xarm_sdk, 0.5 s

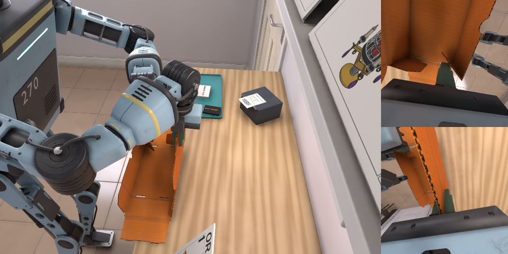R 518 -111 186, -5 2 -100, 100 0 -5, 3. L 403 26 56, 4 -6 -100, -100 0 -4, 0. Base. Camera 613 -734 811, -7 74 -67, 99 10 0
right.set_servo_cartesian([518.0, -110.8, 186.4, -177.0, -1.3, 89.8])
right.set_gripper_position(23)
left.set_servo_cartesian([402.8, 26.0, 55.8, -177.9, -3.4, -90.3])
left.set_gripper_position(0)
base.move(0.0, 0.0, 0.0)

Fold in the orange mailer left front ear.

right.set_servo_cartesian([514.7, -110.8, 175.6, -175.2, -1.0, 89.9])
right.set_gripper_position(0)
left.set_servo_cartesian([390.1, 4.4, 59.3, -179.9, -1.7, -90.2])
base.move(-0.2, 0.0, 0.0)
